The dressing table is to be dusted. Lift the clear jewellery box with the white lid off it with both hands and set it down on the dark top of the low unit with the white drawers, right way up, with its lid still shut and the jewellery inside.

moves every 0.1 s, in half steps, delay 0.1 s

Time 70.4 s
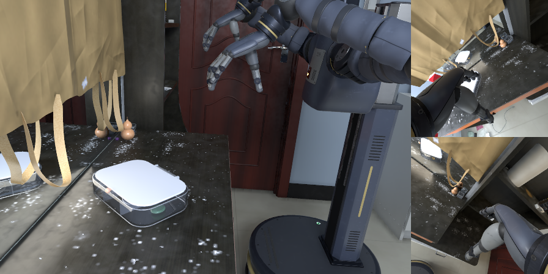C521 R516523534500600500400500504096t515488623i521606624m504606625r487607622l472604602e542488613 L521539445500600500600500495096t515512623i521394624m504394625r487393622l472396602e601513389

hold
L493502493e500500500
L484502477502500499500e506500499
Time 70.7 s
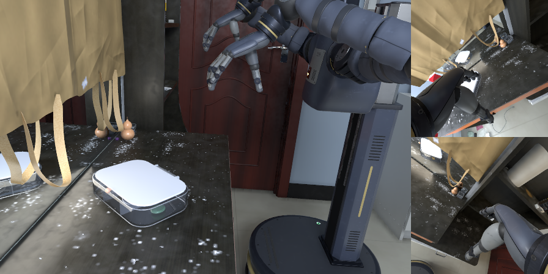C521 R516523534500600500400500504096t515488623i521606624m504606625r487607622l472604602e542488613 L521539445500600500600500495096t515512623i521394624m504394625r487393622l472396602e601513389

L470506460503500501500
L459510445503500501500
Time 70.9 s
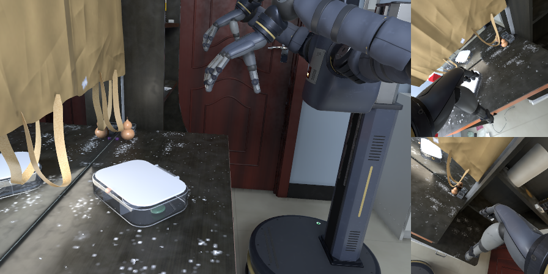C521 R516523534500600500400500504096t515488623i521606624m504606625r487607622l472604602e541488613 L518539442500600501600500495096t515512623i521394624m504394625r487393622l472396602e601513389

L452514433504500500500
L444520424507500500500
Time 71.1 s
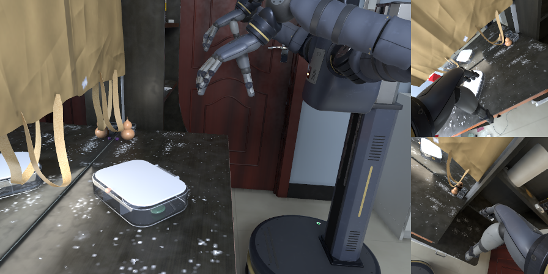C521 R516523534500600500400500504096t515488623i521606624m504606625r487607622l472604602e541488613 L514541435500600502600500495096t515512623i521394624m504394625r487393622l472396602e603512389

L441524419506500501500
L442528421506500501500
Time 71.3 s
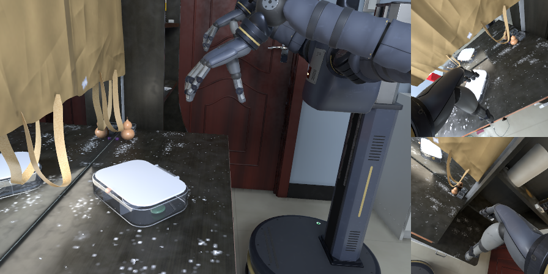C521 R516523534500600500400500504096t515488623i521606624m504606625r487607622l472604602e541488613 L507543426501600505600500495096t515512623i521394624m504394625r487393622l472396602e602512389

L443532422506500501500
L443536422504498500500e450580507
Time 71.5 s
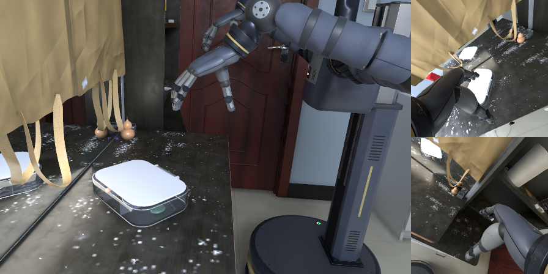C521 R516523534500600500400500504096t515488623i521606624m504606625r487607622l472604602e541488613 L500546418500600508600500495096t515512623i521394624m504394625r487393622l472396602e599517389

L444540424504498500500e443582514
L445544426504500500500
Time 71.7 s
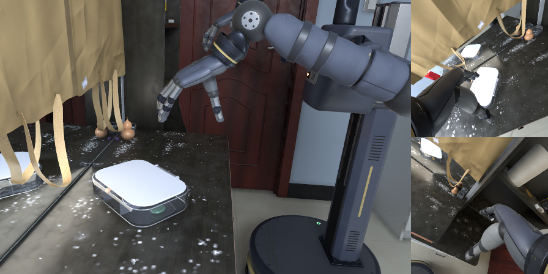C521 R516523534500600500400500504096t515488623i521606624m504606625r487607622l472604602e541488613 L494550409501600510600500495096t515512623i521394624m504394625r487393622l472396602e594526389

L446546428503500501500
L447548429503500501500
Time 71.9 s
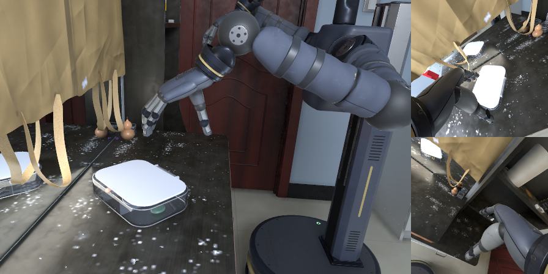C521 R516523534500600500400500504096t515488623i521606624m504606625r487607622l472604602e541488613 L488556401501599512600499495096t515512623i521394624m504394625r487393622l472396602e587534392

L449550428503500501500
L450552430504500502500
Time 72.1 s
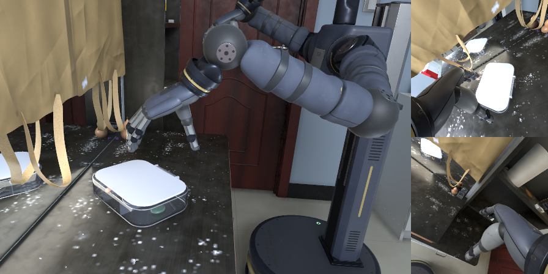C521 R516523534500600500400500504096t515488623i521606624m504606625r487607622l472604602e541488613 L482561393501599514600499495096t515512623i521394624m504394625r487393622l472396602e581539394

L452550438504498502500
L459544445503498501500
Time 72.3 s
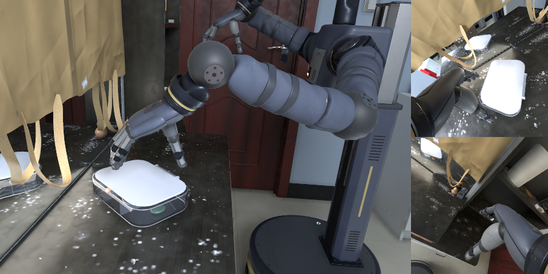C521 R516523534500600500400500504096t515488623i521606624m504606625r487607622l472604602e541488613 L477567386501599516600500495096t515512623i521394624m504394625r487393622l472396602e574541398

L468536456
L476526468500500500500
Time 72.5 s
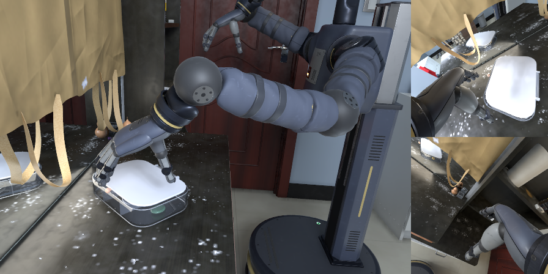C521 R516523534500600500400500504096t515488623i521606624m504606625r487607622l472604602e541488613 L472572380501598518600500495096t515512623i521394624m504394625r487393622l472396602e566541402

L486514481
hold
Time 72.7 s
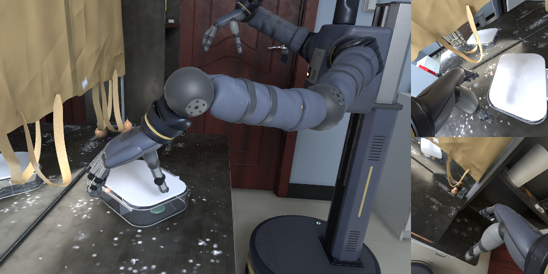C521 R516523534500600500400500504096t515488623i521606624m504606625r487607622l472604602e541488613 L470575377501598518600500495096t515512623i521394624m504394625r487393622l472396602e561540405

L499500498
hold
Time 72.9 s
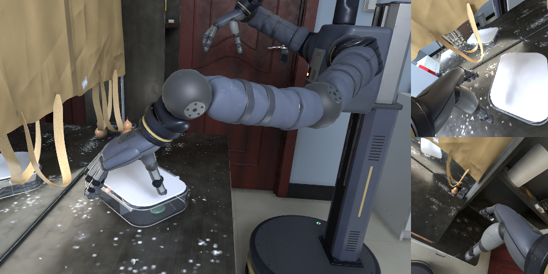C521 R516523534500600500400500504096t515488623i521606624m504606625r487607622l472604602e541488613 L470575377501598517600500495096t515512623i521394624m504394625r487393622l472396602e559539406

L500500500
L503510501
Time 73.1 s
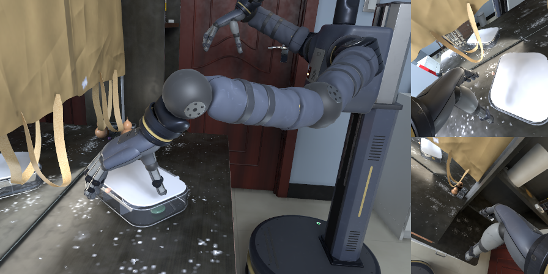C521 R516523534500600500400500504096t515488623i521606624m504606625r487607622l472604602e541488613 L470575377501598517600500495096t515512623i521394624m504394625r487393622l472396602e559539406

L508528502
L509542504
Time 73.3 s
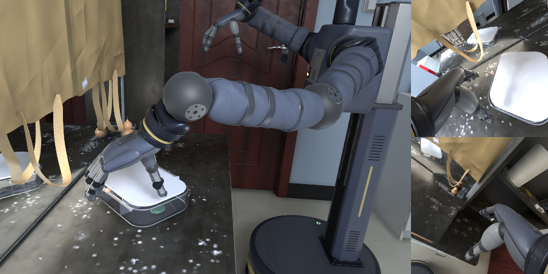C521 R516523534500600500400500504096t515488623i521606624m504606625r487607622l472604602e541488613 L470577377501599517600500495096t515512623i521394624m504394625r487393622l472396602e560540406

L506548506
L506544513
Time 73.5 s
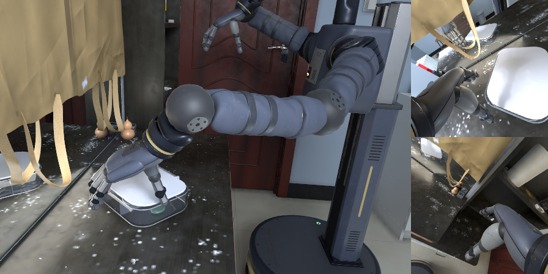C521 R516523534500600500400500504096t515488623i521606624m504606625r487607622l472604602e541488613 L471582377501599517600500495096t515512623i521394624m504394625r487393622l472396602e561542405

L506534522
L507520526
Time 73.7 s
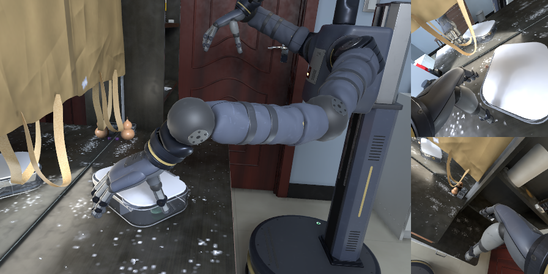C521 R516523534500600500400500504096t515488623i521606624m504606625r487607622l472604602e541488613 L472587379501598517600500495096t515512623i521394624m504394625r487393622l472396602e563545405

L508508528
L509502530
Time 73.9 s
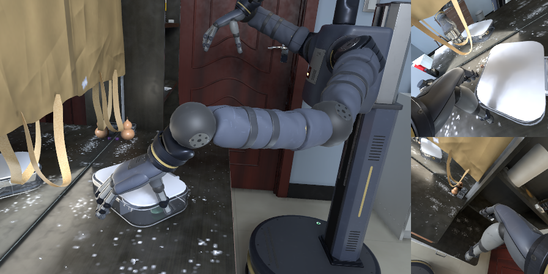C521 R516523534500600500400500504096t515488623i521606624m504606625r487607622l472604602e541488613 L472589382501599517600500495096t515512623i521394624m504394625r487393622l472396602e566548404

Re506490501 L507500531
R500500500e508484502 L509500534
